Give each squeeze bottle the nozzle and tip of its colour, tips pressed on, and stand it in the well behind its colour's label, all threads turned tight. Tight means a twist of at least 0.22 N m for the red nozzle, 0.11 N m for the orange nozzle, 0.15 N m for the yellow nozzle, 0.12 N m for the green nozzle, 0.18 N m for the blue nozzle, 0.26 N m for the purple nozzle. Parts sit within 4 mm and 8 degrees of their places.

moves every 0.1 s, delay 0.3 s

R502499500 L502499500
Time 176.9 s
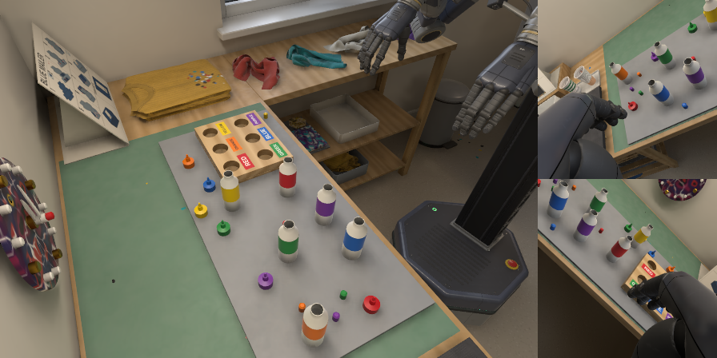C545 R574615468500600500420500439096t515488623i521606624m504606625r487607622l472604602e621617534 L598603393500600500580500560096t515512623i521394624m504394625r487393622l472396602e662607440

hold
R501498500e494501501 Le497501500
Re488502502 Le494503500
Re485503503 Le491504500
Re482504502 L501498499e490504500
Re481505502 Le489505500
Re480504502 Le489506499
Re481504501 Le490506499
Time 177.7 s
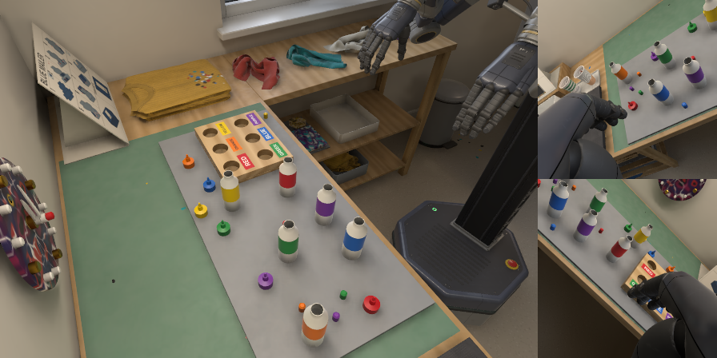C545 R574615468500600500420500440096t515488623i521606624m504606625r487607622l472604602e617618535 L598603393500600500580500560096t515512623i521394624m504394625r487393622l472396602e660608440

Re483504500 Le491505499
Re486503500 L502500500e492504500
R502500500e489503500 Le494504500
Re493502500
hold
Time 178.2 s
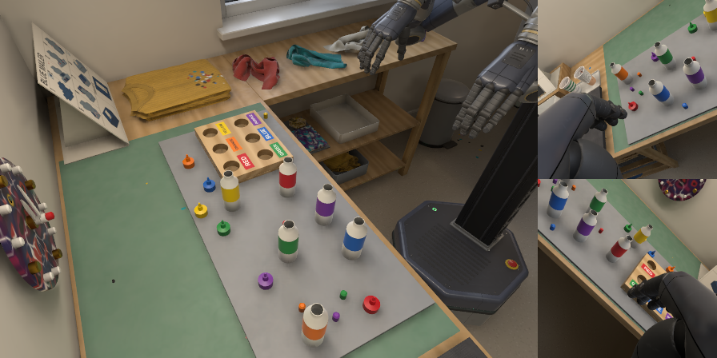C545 R574615468500600500420500440096t515488623i521606624m504606625r487607622l472604602e607621536 L598603393500600500580500560096t515512623i521394624m504394625r487393622l472396602e655611440

hold
hold
hold
hold
hold
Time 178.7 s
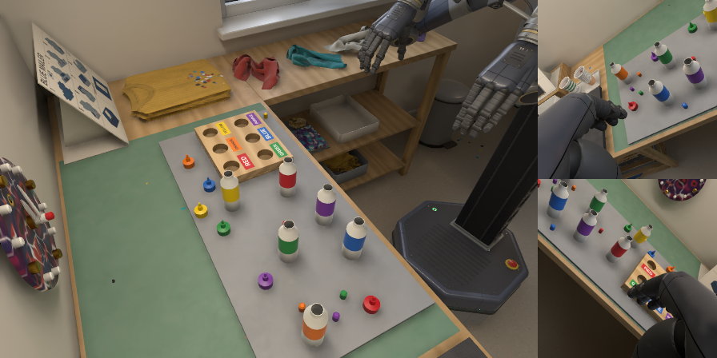C545 R574615468500600500420500440096t515488623i521606624m504606625r487607622l472604602e603621536 L598603393500600500580500560096t515512623i521394624m504394625r487393622l472396602e653612440

Lr500504501
Li501500500m501500500r500524499l501512505
Li502500500m502500500r501557481l504543504
Li502500500r502559455l507562480
Lr503537450l505549456
Lr501510468l502521458
Lr501501489l500501477
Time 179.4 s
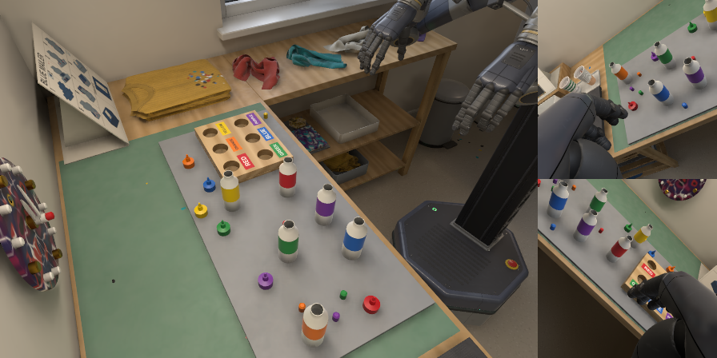C545 R574615469500600500420500440096t515488623i521606624m504606625r487607622l472604602e604621536 L598603393500600500580500560096t515512623i522395624m505394625r488439612l474427609e653612440

Lr500501497l501499495
Lr500499496l501499497
Rr500497501
Ri501500500m501500500r500476499l501488505 Lr500500498
Ri502500500m502500500r501442481l505457504 Lr500500499l500500499
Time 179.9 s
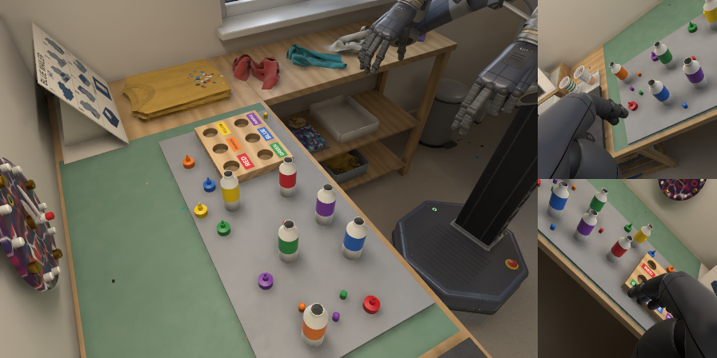C545 R574615469500600500420500440096t515488623i521606624m504606625r487607622l472604602e604621536 L598603393500600500580500560096t515512623i523394624m506394625r490461569l479461562e653613440

Ri502500500r502441455l507438480
Rr503464451l505451456
Rl503479459
hold
Rl500502493
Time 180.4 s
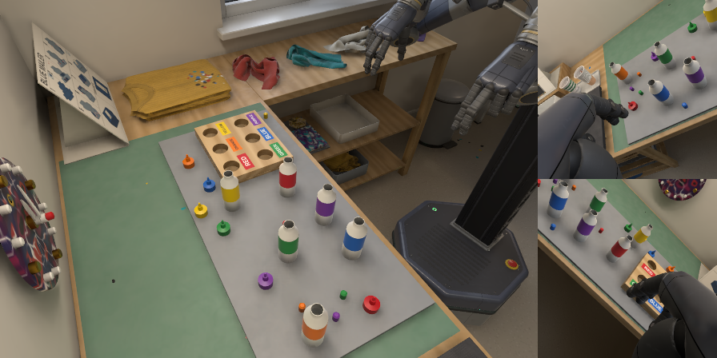C545 R574615469500600500420500440096t515488623i523605624m506606625r489543590l477547595e604621536 L598603393500600500580500560096t515512623i523394624m506394625r490460566l479461560e653613440

Rr500500498 B501500500
Rr500500498l500501497 B506500498
Rr500500496 B514499495
B523498492
B532497490
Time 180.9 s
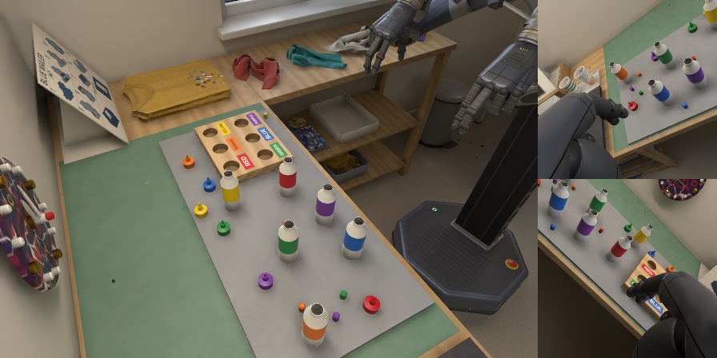C545 R574615468500600500420500440096t515488623i523606624m506606625r490540569l478539562e604621536 L598603393500600500580500560096t515512623i523394624m506394625r490460566l479461560e653613440

R498501498 B539497487
B545496485
B549496483
B553495482
B555495482
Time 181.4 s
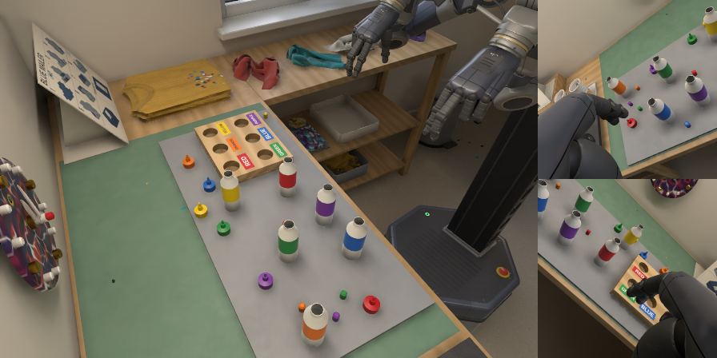C545 R560615464500600500418500443096t515488623i523606624m506606625r490540566l479539560e594621531 L581603388500600500582500557096t515512623i523394624m506394625r490460566l479461560e640613434

B555495482
B554495482
B552495482
B548496484
B542497486
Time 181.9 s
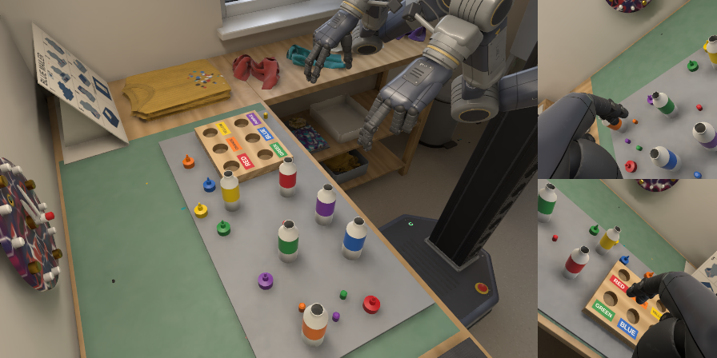C545 R534616458500600500414500449096t515488623i523606624m506606625r490540566l479539560e573621523 L550603381500600500586500551096t515512623i523394624m506394625r490460566l479461560e612612422

B536497488
B529498490
B521498493
B512499496
hold
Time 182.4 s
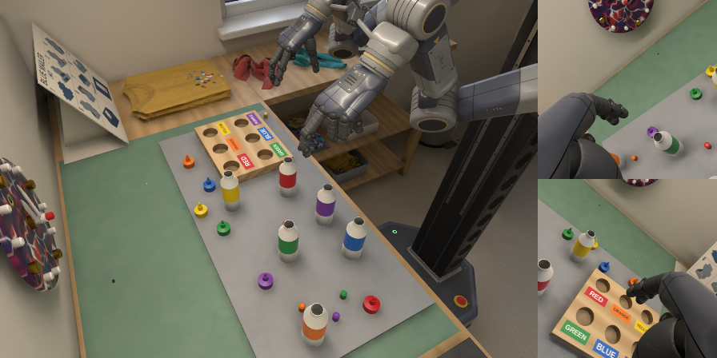C545 R513616455500600500412500453096t515488623i523606624m506606625r490540566l479539560e555621517 L525603377500600500589500546096t515512623i523394624m506394625r490460566l479461560e588613415

hold
hold
hold
hold
hold
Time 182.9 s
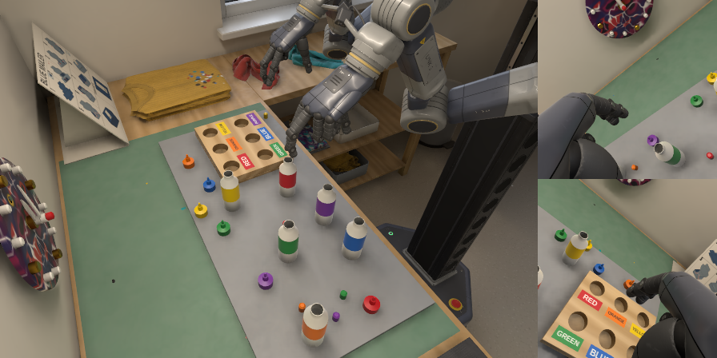C545 R510615455500600500411500454096t515488623i523606624m506606625r490540566l479539560e550621516 L521603376500600500589500546096t515512623i523394624m506394625r490460566l479461560e582613413

hold
hold
hold
L501499499
L499500497500500501500
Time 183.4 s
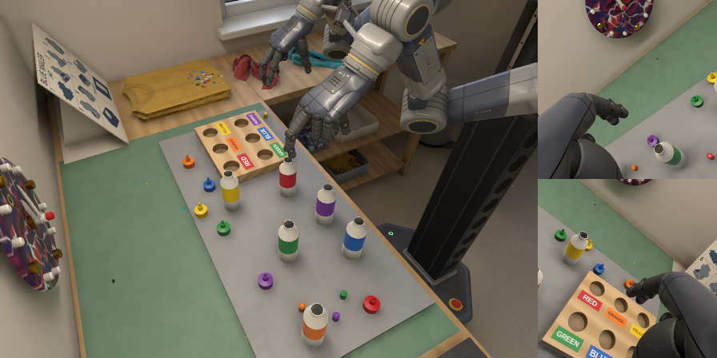C545 R509616455500600500411500454096t515488623i523606624m506606625r490540566l479539560e550621516 L520603376500600500589500546096t515512623i523394624m506394625r490460566l479461560e582613413

L497499493499500502500e498503493
L494499489499500503500e496505487
L492498486499500504500e495506484
L490498483498500505500e495507481
L489499479498501506500e495509476
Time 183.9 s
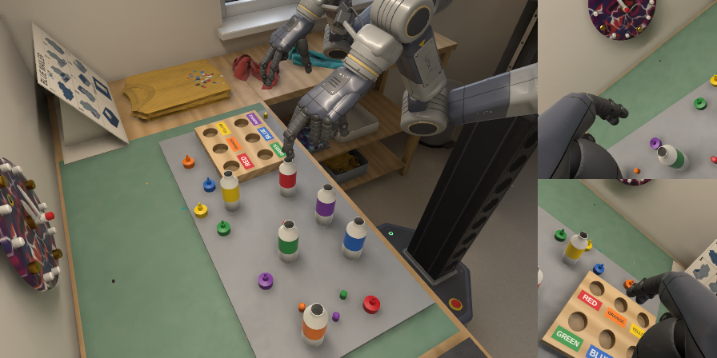C545 R509615455500600500411500454096t515488623i523606624m506606625r490540566l479539560e550621516 L519603374498600499589502546096t515512623i523394624m506394625r490460566l479461560e582613411

L488500476498501506500e495510472
L487501474498501506500e497511469
L487503472499501507500e499512466
L489506470499501506500e502513463
L491508469500502506500e505514461
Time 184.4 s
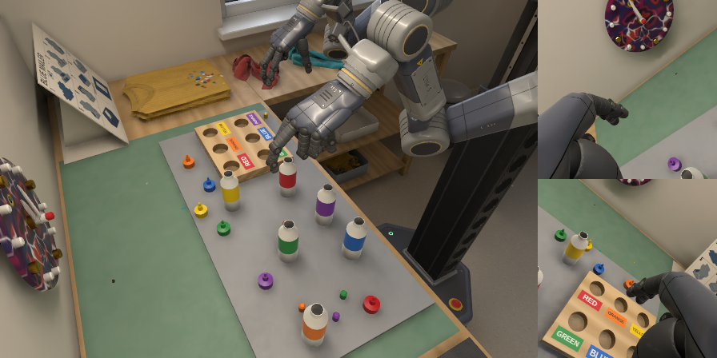C545 R509615455500600500411500454096t515488623i523606624m506606625r490540566l479539560e550621516 L511603363489599495589512544096t515512623i523394624m506394625r490460566l479461560e579617399

L492511468501502506500e509514460
L495515468502502505500e512514460
L498518468504502505500e516514461
L501521468506501505500e520514462
L505523470508501504500e524514464
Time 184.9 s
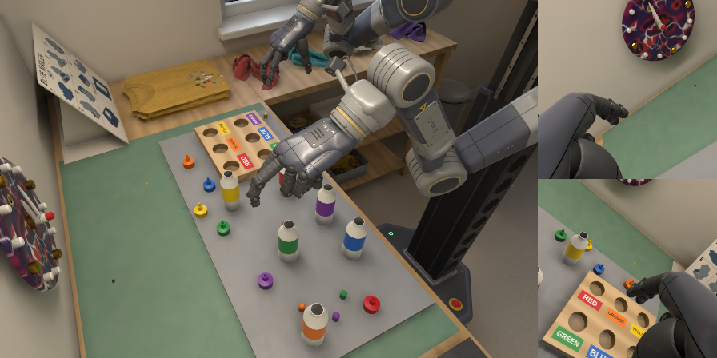C545 R509615455500600500411500454096t515488623i523606624m506606625r490540566l479539560e550621516 L505607346478598495588522542096t515512623i523394624m506394625r490460566l479461560e581624379

L508526472509501504500e527513468
L511527473511500504500e530513472
L515527475513499504500e532512475
L517527478515498505500e533512479
L519526480516497505500e533511484
